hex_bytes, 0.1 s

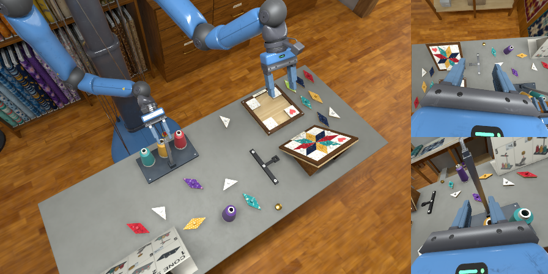R -160 935 491, 43 45 -78, -90 11 -43, 40. L 251 630 512, 27 81 -53, -94 10 -33, 63. Base. Camera 2005, 1 88 47, 100 -1 0

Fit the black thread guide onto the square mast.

82F7897C17707AC98B91F800800800800800800545800800800
